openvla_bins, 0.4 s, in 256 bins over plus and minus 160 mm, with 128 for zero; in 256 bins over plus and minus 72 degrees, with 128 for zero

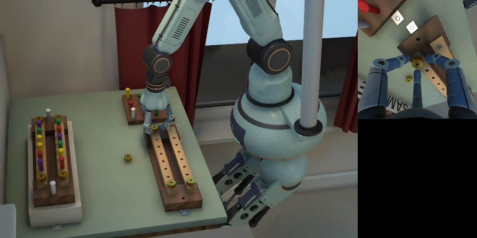R -81 24 1803, -6 81 59, 59 50 -63, 37, tips 0 -26 146, 23 14 146, -23 13 146. Base. Camera 1155, 5 -81 -59

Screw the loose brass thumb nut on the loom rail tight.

128 129 129 132 65 82 43 128 130 127 124 125 126 133 126 126 128 128 128
